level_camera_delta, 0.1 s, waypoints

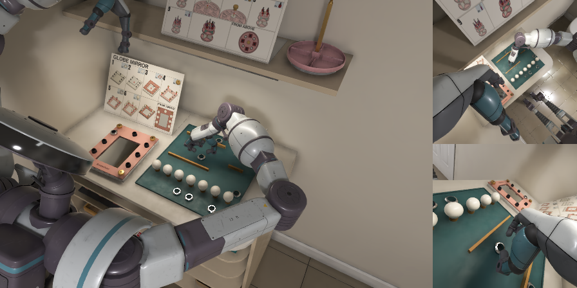R -41 974 930, -1 100 1, -99 -1 17, 25, tips 24 27 134, 25 89 135, 8 54 93. L -325 429 881, -28 74 -61, -54 -65 -53, 119, tips 21 14 152, 30 -130 154, 6 -130 154. Base. Camera 1017, 2 70 71, 100 -3 0

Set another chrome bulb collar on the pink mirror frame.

R501502499499499500501t500500500i500500500m500500499 L500500500500498500500 B500500500
